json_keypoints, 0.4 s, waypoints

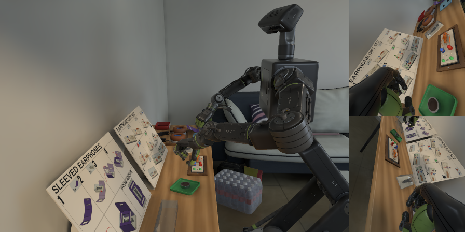R 391 -315 68, 25 -2 -97, 48 87 11, 5, tips 18 33 106, 18 61 108, 7 43 74, -10 40 66, -22 39 59. L 436 220 110, 34 0 -94, -62 76 -22, 7, tips 18 -31 107, 18 -63 108, 6 -43 74, -10 -40 66, -21 -40 59. Base. Camera 310 1217 567, 15 -96 -25, -99 -15 -3
{"right": {"points": [360.2, -312.0, 184.2, 384.8, -325.3, 66.8, 396.5, -304.0, 69.4], "thumb": [17.9, 32.9, 106.3], "index": [18.1, 61.4, 108.2], "middle": [6.6, 43.4, 74.0], "ring": [-9.6, 40.2, 65.6], "little": [-21.6, 39.3, 59.0]}, "left": {"points": [395.3, 220.3, 222.7, 427.7, 230.6, 106.8, 444.2, 210.3, 112.8], "thumb": [17.7, -31.3, 106.5], "index": [18.0, -62.8, 108.1], "middle": [6.5, -43.4, 74.2], "ring": [-9.8, -40.1, 65.7], "little": [-21.0, -39.5, 59.1]}, "base": [0.0, 0.0, 0.000]}

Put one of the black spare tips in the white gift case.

{"right": {"points": [393.7, -426.7, 154.8, 394.0, -431.3, 34.3, 402.2, -408.4, 35.9], "thumb": [17.9, 32.8, 106.3], "index": [18.1, 61.2, 108.3], "middle": [6.6, 43.5, 74.1], "ring": [-9.6, 40.3, 65.7], "little": [-21.5, 39.3, 59.4]}, "left": {"points": [395.8, 219.5, 222.6, 428.3, 229.6, 106.7, 444.7, 209.6, 112.6], "thumb": [17.8, -31.4, 106.8], "middle": [6.5, -43.5, 74.3], "ring": [-9.9, -40.1, 65.3], "little": [-20.8, -39.5, 59.2]}, "base": [0.1, 0.0, 0.000]}
